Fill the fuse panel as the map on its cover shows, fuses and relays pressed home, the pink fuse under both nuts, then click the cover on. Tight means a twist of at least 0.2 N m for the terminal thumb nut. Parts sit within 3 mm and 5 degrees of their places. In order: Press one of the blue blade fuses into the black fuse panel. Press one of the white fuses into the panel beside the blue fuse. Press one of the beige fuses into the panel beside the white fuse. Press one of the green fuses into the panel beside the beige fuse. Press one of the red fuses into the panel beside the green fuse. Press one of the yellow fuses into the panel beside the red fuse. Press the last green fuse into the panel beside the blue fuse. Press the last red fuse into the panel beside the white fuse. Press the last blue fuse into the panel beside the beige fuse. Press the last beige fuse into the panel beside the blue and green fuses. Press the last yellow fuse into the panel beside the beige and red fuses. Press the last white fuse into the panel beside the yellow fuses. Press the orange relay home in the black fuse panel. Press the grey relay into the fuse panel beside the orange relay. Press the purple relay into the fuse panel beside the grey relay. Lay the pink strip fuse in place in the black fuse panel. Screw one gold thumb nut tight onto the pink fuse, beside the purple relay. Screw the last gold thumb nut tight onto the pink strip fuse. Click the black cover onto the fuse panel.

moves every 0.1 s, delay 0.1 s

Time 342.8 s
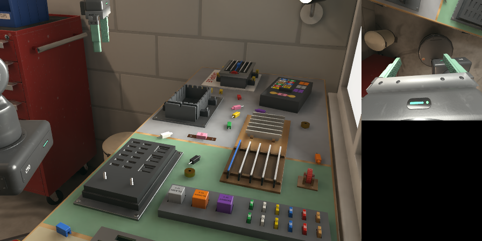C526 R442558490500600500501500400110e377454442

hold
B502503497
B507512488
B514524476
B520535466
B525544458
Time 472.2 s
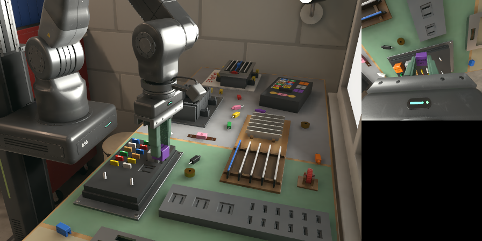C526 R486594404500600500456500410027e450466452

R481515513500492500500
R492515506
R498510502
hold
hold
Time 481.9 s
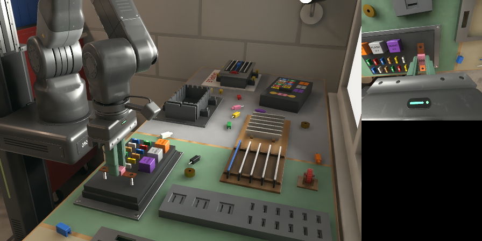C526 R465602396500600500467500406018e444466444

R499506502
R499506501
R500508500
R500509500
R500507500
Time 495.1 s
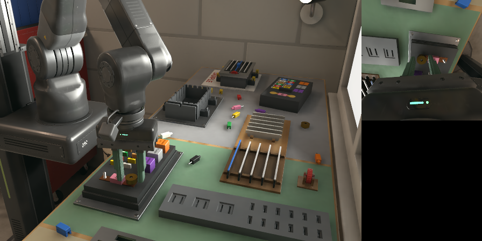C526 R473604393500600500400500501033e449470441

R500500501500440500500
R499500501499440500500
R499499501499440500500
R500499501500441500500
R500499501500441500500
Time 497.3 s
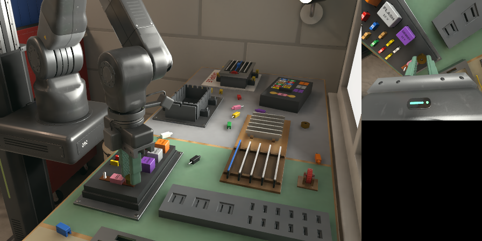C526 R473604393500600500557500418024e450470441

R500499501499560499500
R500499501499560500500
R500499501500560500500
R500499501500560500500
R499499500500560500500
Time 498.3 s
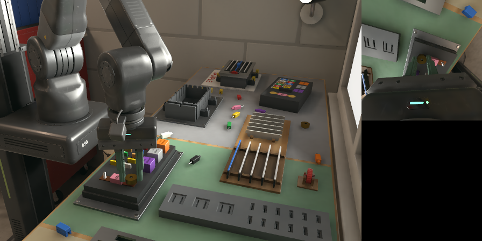C526 R473604394500600500400500505024e450470441

R499499501500560500500
R499499501500560500500
R499499501500560500500
R499499501500560500500
R499499501501560500500
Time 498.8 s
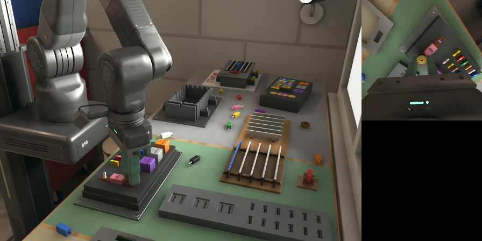C526 R473605393500600500462500592024e450470441

R499499501501560500500
R499499501500555500510
R499499501500534500509
R499499501501513500500
hold
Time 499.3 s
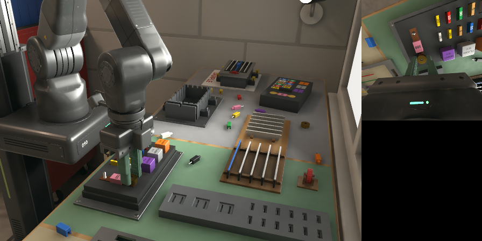C526 R473605393500600500554500584024e450470441

hold
hold
R500500501499495500500
R500499501499475500500
R500499501500453500500
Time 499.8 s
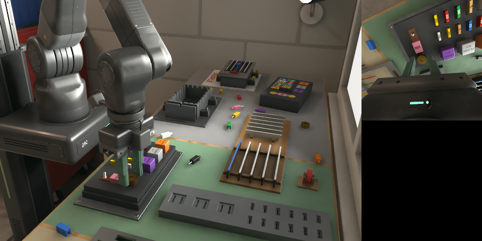C526 R473605393500600500554500584033e450470441

R499499501500442500500
R499499501500440500500
R499499501500440500500
R500499500500441500500
R500499501500441500500
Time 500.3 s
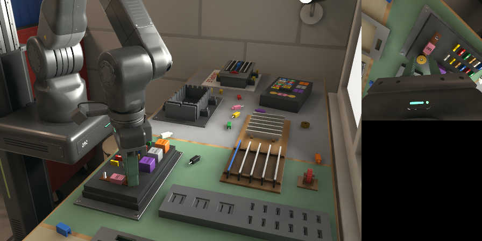C526 R473604394500600500457500590033e450469441

R499499501500440500500
R499500501500440500500
R499500501500440500500
R500499501500440500500
R500499501500440500500
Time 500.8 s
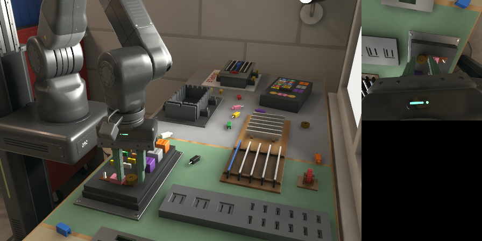C526 R473604394500600500401500489033e450469441

R500499501500441500500
R499499500500441500500
R499499500500440500500
R500500501500440500500
R500500501500440500500
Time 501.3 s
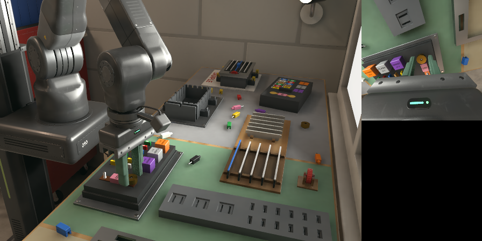C526 R473604393500600500456500410033e449469441

R500499501499440500500
R499499501499440500500
R499499501500441500500
R499499501500441500500
R500500501500440500500
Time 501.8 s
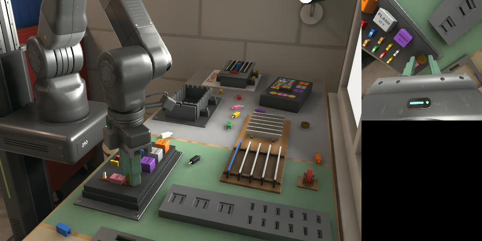C526 R473604393500600500562500422033e449469441

R500500501500440500500
R500499501500444500500
R499499501500465500500
hold
hold
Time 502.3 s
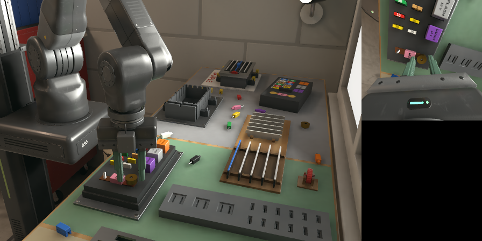C526 R473604394500600500600500507033e450469441

hold
R500499501500500500467
hold
hold
hold
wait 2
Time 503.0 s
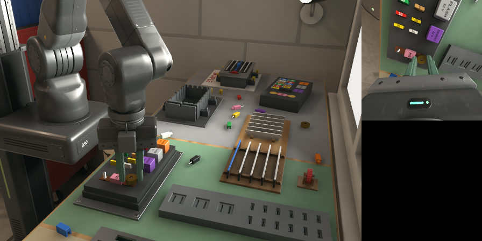C526 R473604394500600500600500509025e450470441

R499499500500513499500
R500499500499537499500
R500499500499554500500
R500499500500559500500
R500499500500560500500
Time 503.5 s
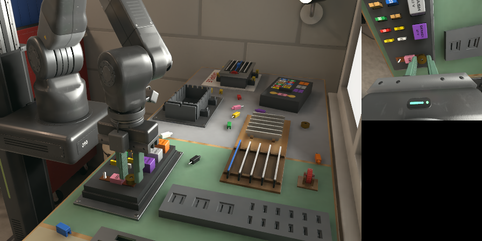C526 R473604394500600500588500452025e450469441

R499499500499560500500
R499499500500560500500
R499499500500560500500
R499499500500560500500
R499499501500559500500
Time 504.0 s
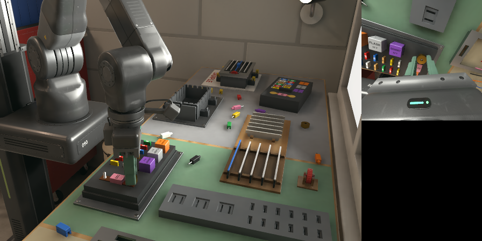C526 R473604393500600500483500401025e450470441

R499499501500559500500
R499499501500560500500
R499499501500560500500
R499499501500560500500
R499499501500560500500
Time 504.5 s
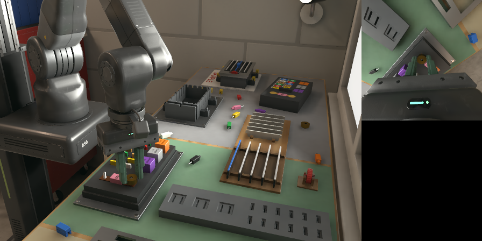C526 R473604393500600500408500462025e450470441

R499499501500560500500
R499499501500560500500
R500499501500559500500
R500499501500559500500
R500499501500560500500
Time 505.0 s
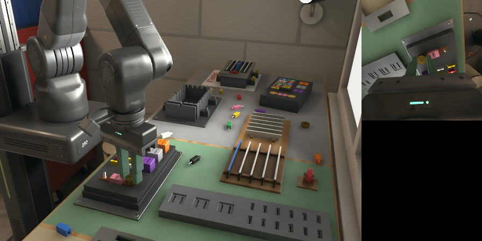C526 R473604393500600500425500566025e450470441

R500499501500560500500
R500499501500560500500
R500500501500560500500
R500500501500560500500
R500500501500546500500
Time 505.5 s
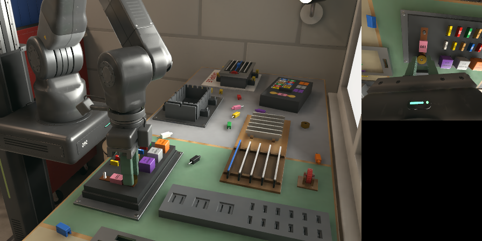C526 R473605393500600500528500596025e450470441

R500499500500522499500
R500499500500506499500
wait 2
R500499501500500500510
R500499501500500500509
hold
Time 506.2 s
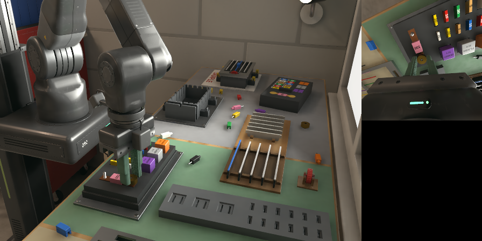C526 R473605393500600500556500583025e450470441

hold
hold
hold
R499500500500486500500
R499499500500463500500
R500499501500448500500
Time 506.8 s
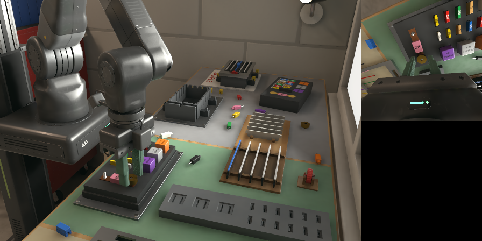C526 R473605393500600500549500587034e450470441

R500499501500443500500
R500499501500442500500
R499499501500442500500
R499499501500442500500
R499499501500442500500
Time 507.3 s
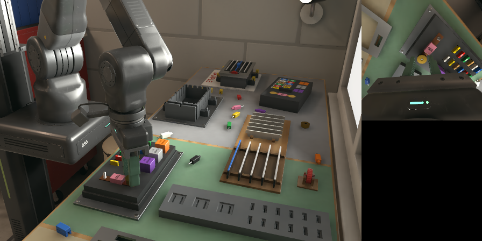C526 R473604393500600500450500587034e450470441

R500500501500442500500
R500500501500441500500
R499499501500441500500
R499499501500442500500
R499499501500442500500
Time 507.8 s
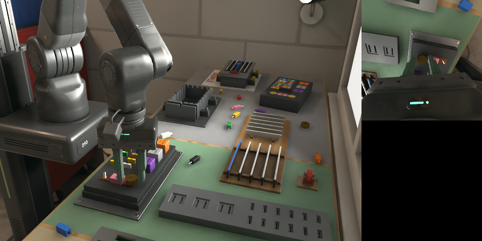C526 R473604393500600500401500484034e450469441

R500500501500442500500
R500499500500442500500
R500499500500442500500
R499499501500442500500
R499500501500442500500
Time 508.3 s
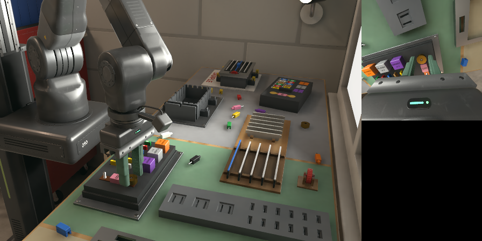C526 R473604393500600500459500409034e450470441

R500500501500442500500
R500499501499442500500
R500499501499442500500
R499499501500442500500
R499499501500455500500
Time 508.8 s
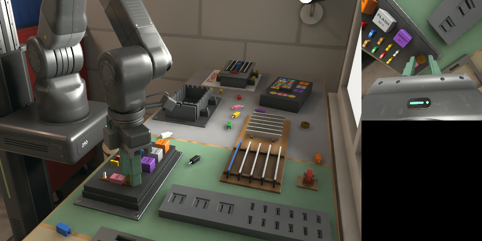C526 R473604393500600500570500429034e450469441

R499499501500478500500
hold
hold
R500500501500500500467
hold
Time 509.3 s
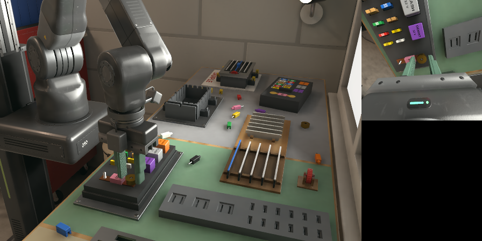C526 R473604393500600500588500453034e450469441

hold
hold
R500499500500504500500
R500499500500525500500
R500499500499547500500
